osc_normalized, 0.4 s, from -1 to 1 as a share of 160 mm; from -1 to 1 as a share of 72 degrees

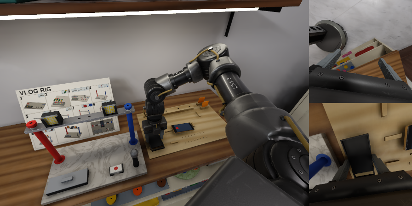R 472 -334 34, 0 1 -100, -37 -93 0, 65. L 355 411 235, 0 0 -100, 89 46 0, 110. Base. Head -38 38. Camera 118 -53 620, 61 -49 -62, -62 -78 0

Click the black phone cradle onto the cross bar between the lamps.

[-0.042, 0.028, 0.207, 0.000, 0.000, 0.000, 0.00, 0.000, 0.000, 0.000, 0.000, 0.000, 0.000, -1.00, 0.000, 0.000, 0.000, 0.000, 0.000]
